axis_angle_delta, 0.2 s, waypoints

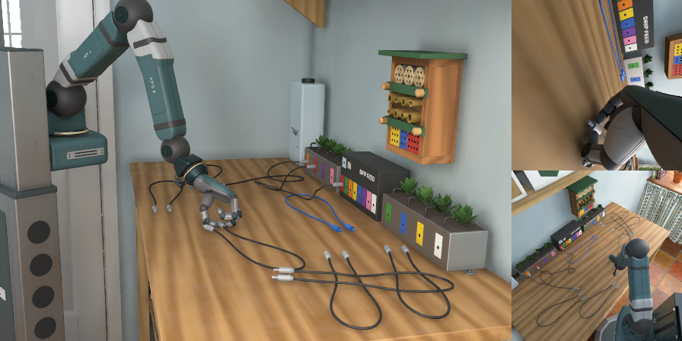R 203 -514 0, -33 -43 -84, 80 -60 0, 6, tips 18 32 107, 18 61 108, 6 43 74. Base. Camera -735 -1617 479, 67 71 -22, 73 -69 2

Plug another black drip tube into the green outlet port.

position: -0.1 0.1 -0.1; rotation: 0.76 0.62 0.17 0.2; gripper: 0.7; thumb: 0.0 -0.1 -0.1; index: 0.0 -0.1 0.0; middle: 0.0 0.0 -0.1
base: 0.0 0.0 0.0
